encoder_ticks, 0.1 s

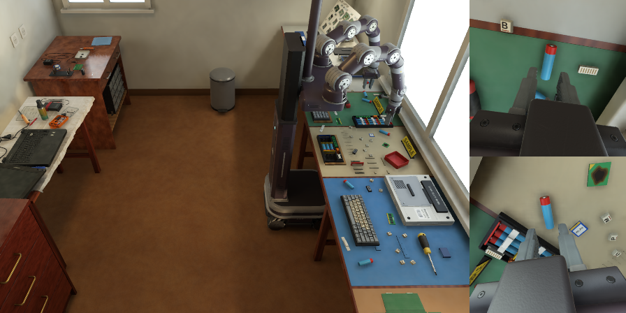R joints -19 46 39 70 0 24 59, 459 -48 97, 0 0 -100, -63 -77 0, 31. L joints 26 67 8 81 0 23 62, 460 387 70, -1 -1 -100, 100 -3 -1, 31. Torso joints 800. Base. Camera -488 -1869 1435, 2 75 -66, 100 -2 0
1827,2575,2488,2850,2050,2324,2715,31,2348,2814,2143,2974,2049,2315,2752,31,800,0,0,2048

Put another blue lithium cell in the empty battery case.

1827,2575,2487,2850,2050,2324,2715,31,2348,2819,2142,2970,2049,2315,2751,30,800,0,0,2048
